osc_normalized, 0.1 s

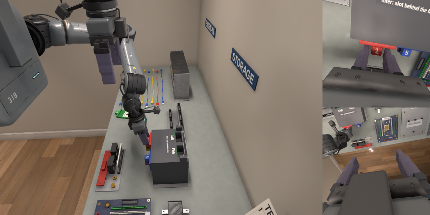R 381 -88 597, 0 0 -100, 0 -100 0, 94. L 415 132 147, 20 0 -98, 0 -100 0, 36. Base. Camera 499 -557 806, -1 82 -58, 100 -2 -4

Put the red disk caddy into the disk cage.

[0.000, 0.000, 0.000, 0.000, 0.000, 0.000, -1.00, -0.027, 0.006, 0.042, -0.008, -0.008, -0.004, 0.15, 0.000, 0.000, 0.000]
